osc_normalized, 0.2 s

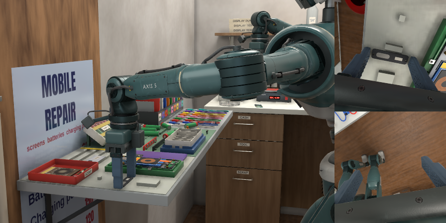R 346 -348 1101, 1 0 -100, 0 -100 0, 110. L 375 500 914, 0 0 -100, 26 -97 0, 72. Base. Camera -188 1239 1230, 51 -84 -17, -86 -52 -1

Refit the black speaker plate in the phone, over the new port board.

[0.000, 0.000, 0.000, 0.000, 0.000, 0.000, -1.00, -0.001, 0.000, 0.002, -0.008, -0.003, 0.000, 0.02, 0.000, 0.000, 0.000]
